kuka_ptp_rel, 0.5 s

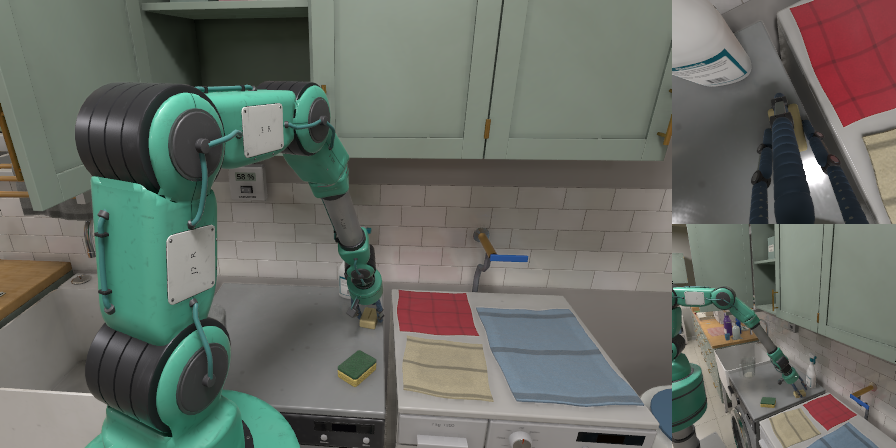R joints 33 10 74 65 67 5 -105, 696 -400 31, 46 -20 -87, 5 -97 25, 60. Torso joints 242. Camera -417 -177 802, 92 -9 -38, -11 -99 -1

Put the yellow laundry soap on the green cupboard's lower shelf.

PTP_REL {A1 0.07, A2 -0.69, A3 -1.89, A4 2.47, A5 -0.76, A6 0.04, A7 0.69}
GRIP(53.6)
